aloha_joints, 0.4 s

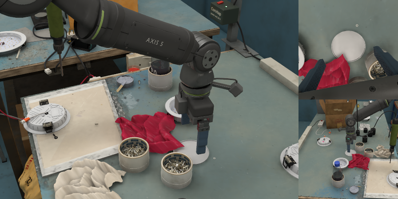R joints -54 55 63 0 62 18, 413 537 63, 0 0 -100, 59 -81 0, 104. Camera 582 -129 640, -32 76 -57, 92 38 -1
[-0.940, 0.968, 1.099, -0.002, 1.078, 0.312, 0.95]

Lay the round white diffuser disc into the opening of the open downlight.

[-0.939, 1.022, 1.111, -0.002, 1.012, 0.311, 0.95]
